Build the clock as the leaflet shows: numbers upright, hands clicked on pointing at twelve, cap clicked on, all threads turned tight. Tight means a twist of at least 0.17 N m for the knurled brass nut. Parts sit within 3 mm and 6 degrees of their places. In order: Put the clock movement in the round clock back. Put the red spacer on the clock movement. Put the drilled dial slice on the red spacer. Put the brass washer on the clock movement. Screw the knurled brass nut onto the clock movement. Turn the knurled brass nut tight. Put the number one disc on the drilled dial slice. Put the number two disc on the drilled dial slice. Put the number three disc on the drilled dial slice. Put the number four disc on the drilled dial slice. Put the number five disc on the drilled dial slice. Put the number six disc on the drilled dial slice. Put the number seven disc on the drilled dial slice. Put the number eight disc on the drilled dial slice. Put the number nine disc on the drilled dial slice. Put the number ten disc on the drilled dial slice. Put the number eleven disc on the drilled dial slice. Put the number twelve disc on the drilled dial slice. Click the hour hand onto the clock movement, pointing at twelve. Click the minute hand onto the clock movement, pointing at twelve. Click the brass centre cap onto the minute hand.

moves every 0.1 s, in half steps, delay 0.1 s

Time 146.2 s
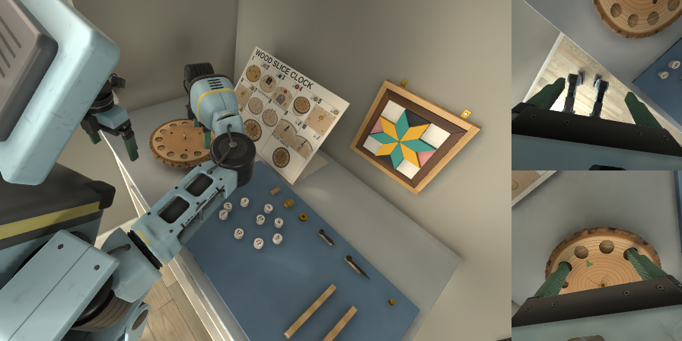C547 R471642416500600500543500410107e500596345 L425615366501600500591500460110e361578404

R545466463500496500460
R575476440500494500460e566484437
R594490426500492500461
R600500422500490500500
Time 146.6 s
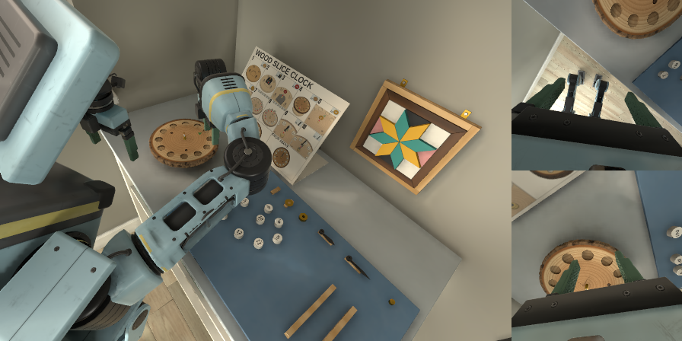C547 R482635407500600501546500411058e508593338 L425615366501600500591499460110e360578404

R600504422498490501500
R598504422498490501500
R598504422498490501500
R600502422500490500500
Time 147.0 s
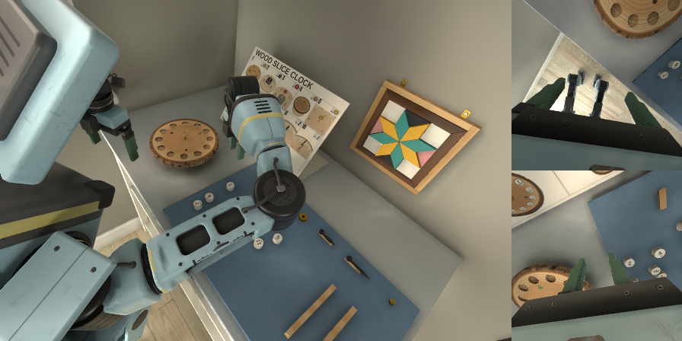C547 R504636390500600500552500415040e523595319 L425616366501600500591499460110e360578404

R600502422500490500500e536506411
R600504422498490501500
R600502422498490501500
R597508423499490498500
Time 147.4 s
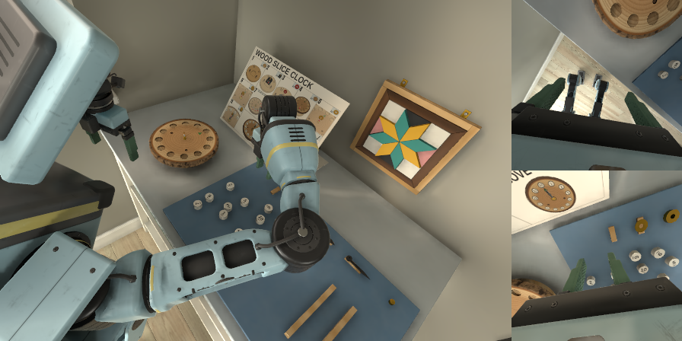C547 R526637373499600500559500419040e531597300 L425615366501600500591499460110e360578404

R590518428499492498500
R569532445500494500500
R538544472
R515538490499498498500
